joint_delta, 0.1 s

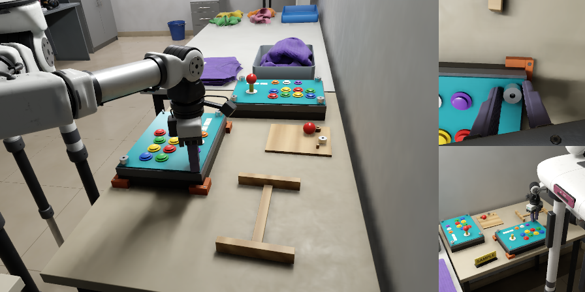R joints 59 94 -95 132 -90 85 49, 596 40 70, 0 -1 -100, 40 -92 1, 28. Torso joints 610. Base. Camera 881 -501 480, -32 79 -52, 94 34 -7

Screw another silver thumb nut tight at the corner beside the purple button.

R501501501499503499218500 B500500500
